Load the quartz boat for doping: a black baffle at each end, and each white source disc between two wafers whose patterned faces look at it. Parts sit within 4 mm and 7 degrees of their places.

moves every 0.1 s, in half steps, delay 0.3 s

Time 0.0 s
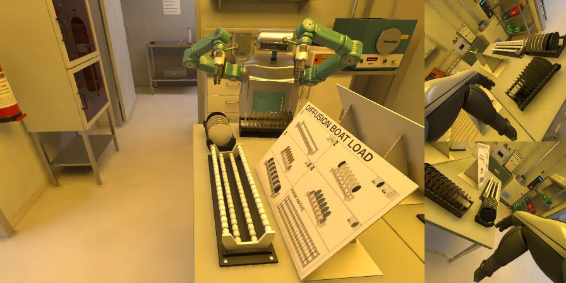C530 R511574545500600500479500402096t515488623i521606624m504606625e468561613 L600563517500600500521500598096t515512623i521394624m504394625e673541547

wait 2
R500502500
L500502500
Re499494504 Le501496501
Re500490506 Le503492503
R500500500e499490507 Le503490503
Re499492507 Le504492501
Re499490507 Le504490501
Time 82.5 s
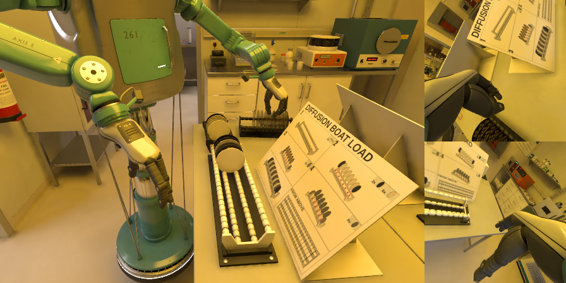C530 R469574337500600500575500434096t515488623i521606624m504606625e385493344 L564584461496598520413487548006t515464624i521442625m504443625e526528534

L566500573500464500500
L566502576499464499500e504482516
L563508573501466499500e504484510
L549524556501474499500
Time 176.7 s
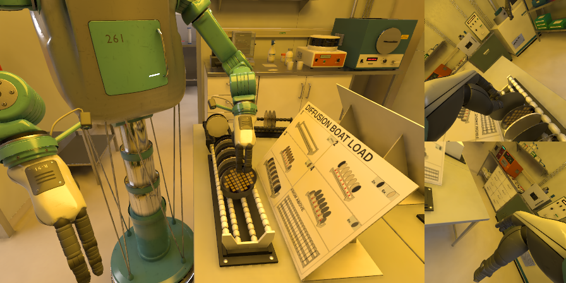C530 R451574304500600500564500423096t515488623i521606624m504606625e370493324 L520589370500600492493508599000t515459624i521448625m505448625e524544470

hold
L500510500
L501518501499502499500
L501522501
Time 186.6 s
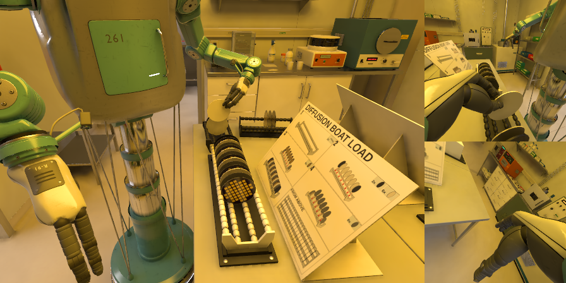C530 R451574304500600500564500423096t515488623i521606624m504606625e370493324 L516577471432572484483506598000t515458624i521446625m504446625e484533533

L507480395500500492500
L509486394498500490500
L509490391500500492500
L510494390500500492500
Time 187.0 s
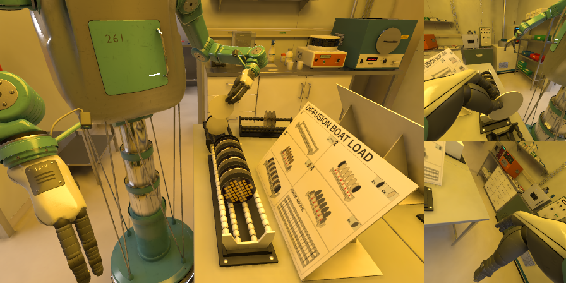C530 R451574304500600500564500423096t515488623i521606624m504606625e370493324 L517569450436576486485506599000t515458624i521446625m504446625e494537528

L510496390500500492500
L509496391498500490500
L509494391498498490500
L509494391498498490500e537526408
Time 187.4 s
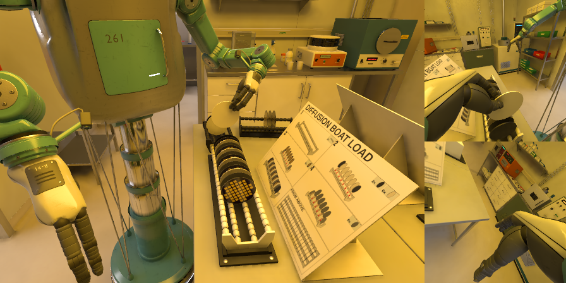C530 R451574304500600500564500423096t515488623i521606624m504606625e370493324 L520567427441579487487506599000t515458624i521446625m504446625e507542515

L510496390500500492500e533522401
L510496390501500490500e529514396
L509496391500500489500
L507498390498500490500
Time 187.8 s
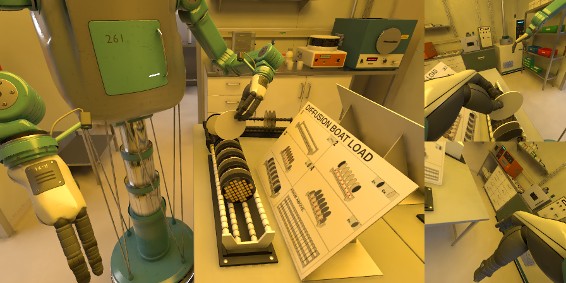C530 R451574304500600500564500423096t515488623i521606624m504606625e370493324 L522566403446583487487507599000t515458624i521446625m504446625e516546496

L507504390500500492500
L507518395501500490500
L506538405500500489500
L505568438
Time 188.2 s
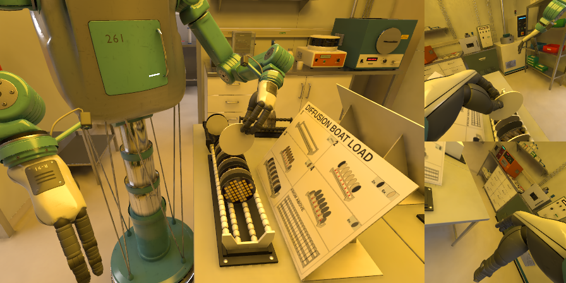C530 R451574304500600500564500423096t515488623i521606624m504606625e370493324 L524566380451586488488507599000t515458624i521446625m504446625e521547473

L503594472
L501594493
L499576499
L500552500t501491497
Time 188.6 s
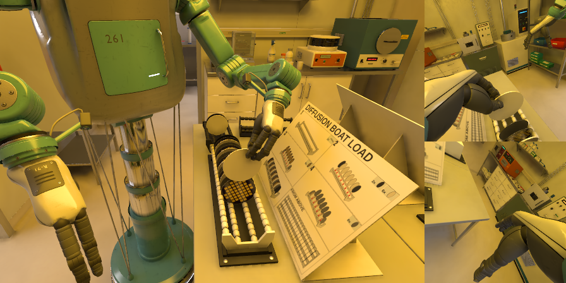C530 R451574304500600500564500423096t515488623i521606624m504606625e370493324 L525579366455588488489508599000t516458624i521446625m504446625e518547461

L500532500
L500514500
L500504500
hold
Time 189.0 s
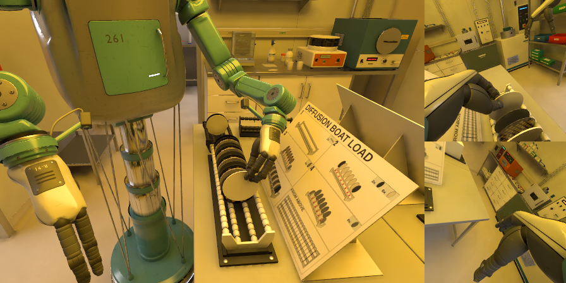C530 R451574304500600500564500423096t515488623i521606624m504606625e370493324 L525591365455588488489508599000t516459624i521446625m504446625e516548460

hold
L499510501503506500500
L499520501504512499500
L500522500503510500500
L500520500503504500500
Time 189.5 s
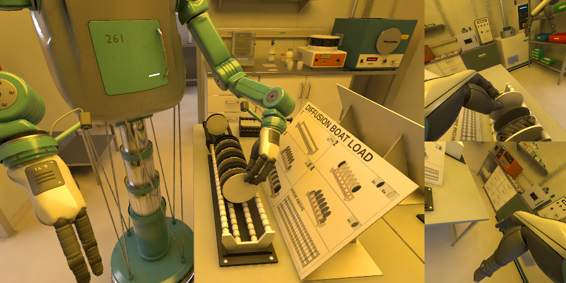C530 R451574304500600500564500423096t515488623i521606624m504606625e370493324 L525592366455589489490507599000t516459624i521446625m504446625e516548459

L499518499510506501500
L499514496518510501500
L500512494523512500500
L501508496523512500500
